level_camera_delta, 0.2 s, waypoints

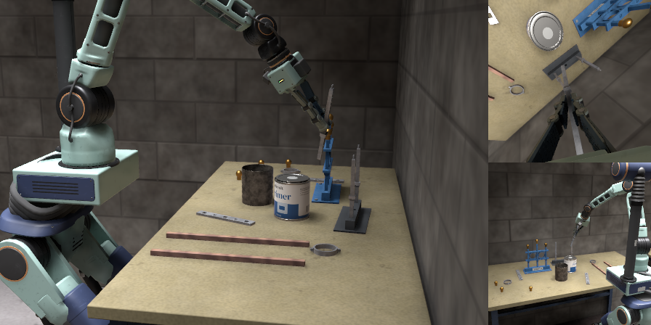R 201 252 1533, 58 82 1, 46 -34 82, 9. Base. Camera 533, 0 23 97, 100 0 0

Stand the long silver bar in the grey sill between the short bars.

R530520518484492495491 B500500500
